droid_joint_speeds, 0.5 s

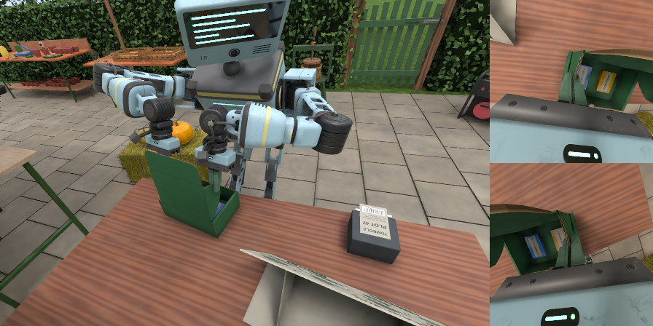R joints 148 32 -108 113 -85 78 -90, 497 -126 181, 27 -5 -96, -18 -98 0, 2. L joints 125 28 -81 105 82 -94 70, 528 84 184, 27 -4 -96, -11 -99 1, 2. Torso joints 367. Base. Camera 944 380 657, -72 -33 -62, -35 93 -9

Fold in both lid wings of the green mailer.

[0.01, -0.01, -0.12, 0.33, -0.51, -0.07, 0.45, 0.96, -0.08, 0.13, -0.08, 0.40, -0.45, 0.16, 0.27, 0.96, 0.000, 0.000, 0.000, 0.000]
